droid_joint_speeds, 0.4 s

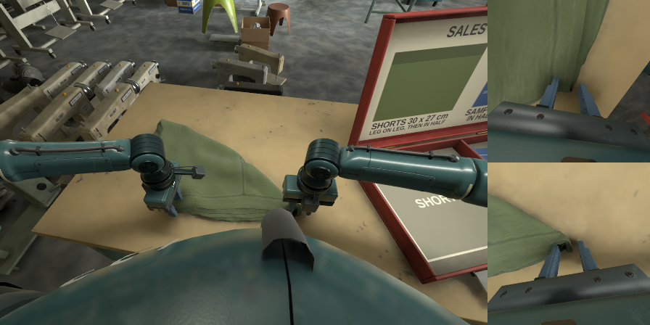R joints 67 33 -95 108 65 -79 76, 380 -98 31, 1 0 -100, 3 -100 0, 35. L joints 60 58 -91 118 63 -75 -24, 350 229 25, 0 -1 -100, -100 -4 0, 37. Torso joints 415. Base. Head 8 52. Camera 104 10 556, 61 9 -79, 14 -99 0

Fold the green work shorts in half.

[-0.01, 0.00, 0.00, -0.01, -0.01, 0.01, 0.00, 0.68, -0.01, -0.01, 0.00, -0.01, -0.01, 0.01, 0.00, 0.66, 0.000, 0.000, 0.000, 0.000, 0.00, 0.00]
